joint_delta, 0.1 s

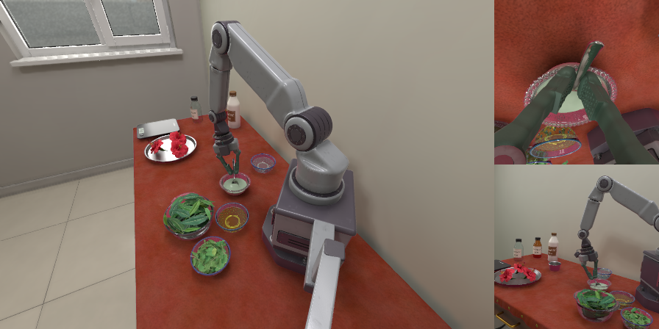R joints 27 56 111 -3 30 48, 289 -154 818, -28 11 -95, -92 -32 23, 5. Camera 30 380 1318, 28 -73 -62, -94 -35 0

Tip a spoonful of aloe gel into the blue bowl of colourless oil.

R541528447601579370497
